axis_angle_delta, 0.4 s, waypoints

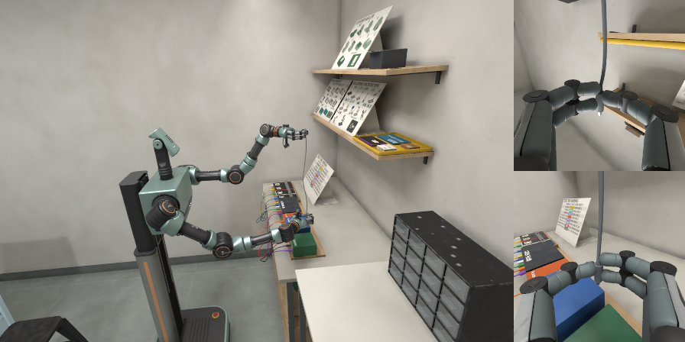R 766 26 1018, 62 78 -10, 78 -62 1, 3, tips 0 -12 129, 12 8 130, -12 9 130. L 764 10 1484, 73 -68 0, 68 73 0, 3, tips 0 12 130, 12 -7 130, -12 -9 131. Base. Camera 463 -1266 1800, 3 93 -35, 99 -6 -8

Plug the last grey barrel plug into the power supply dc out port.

right position: -1.7 0.0 -0.8; rotation: -0.60 -0.59 0.54 7.3; gripper: 0.0; thumb: 0.0 1.1 -0.7; index: 0.0 -0.9 -0.5; middle: 0.0 -0.9 -0.5
left position: -0.8 2.4 -5.0; rotation: 0.77 0.56 0.31 8.9; gripper: 0.0; thumb: 0.0 -1.1 -0.7; index: 0.0 0.7 -0.5; middle: 0.0 1.1 -0.6
base: 0.0 0.0 0.0
